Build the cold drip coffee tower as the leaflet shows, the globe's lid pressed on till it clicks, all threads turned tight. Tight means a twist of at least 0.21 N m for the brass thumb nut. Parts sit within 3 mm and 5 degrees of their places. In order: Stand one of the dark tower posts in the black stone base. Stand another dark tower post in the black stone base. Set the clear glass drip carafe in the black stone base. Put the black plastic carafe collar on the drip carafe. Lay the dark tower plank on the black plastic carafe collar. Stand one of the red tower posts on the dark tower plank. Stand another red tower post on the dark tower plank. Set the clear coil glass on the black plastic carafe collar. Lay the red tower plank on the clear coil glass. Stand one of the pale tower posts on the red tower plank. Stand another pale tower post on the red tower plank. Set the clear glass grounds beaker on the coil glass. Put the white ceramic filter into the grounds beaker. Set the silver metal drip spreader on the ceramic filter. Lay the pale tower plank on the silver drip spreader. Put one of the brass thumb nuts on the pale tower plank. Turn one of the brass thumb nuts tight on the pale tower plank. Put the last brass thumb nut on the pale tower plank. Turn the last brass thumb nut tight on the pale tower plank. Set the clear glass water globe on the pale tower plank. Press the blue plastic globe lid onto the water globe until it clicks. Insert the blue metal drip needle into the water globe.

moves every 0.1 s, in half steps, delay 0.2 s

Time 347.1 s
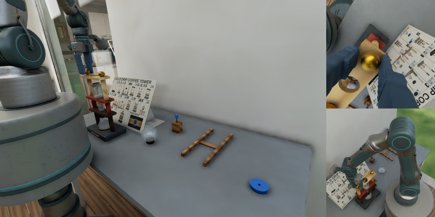C520 R398525477500600501525499597038e387394409

R483496491502382500500
R485496489502382500500
R487498485500382500500
R491498482500382500500
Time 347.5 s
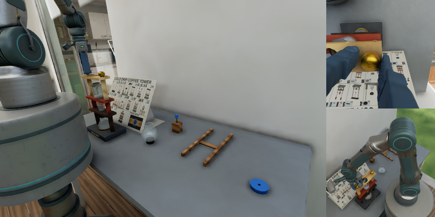C520 R394525476500600501443499582038e386394408

R493498482500382500500
R497498480500382500500
R501500478498382498500
R505498480500382498500
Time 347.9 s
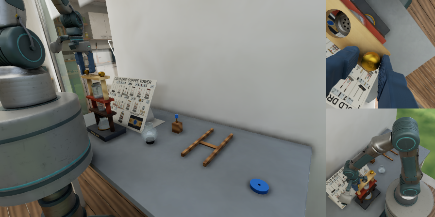C520 R392525473499600502401499512038e385393406

R507498482500382498500
R511498483500382498500
R515498487498382498500
R516498491498380498500
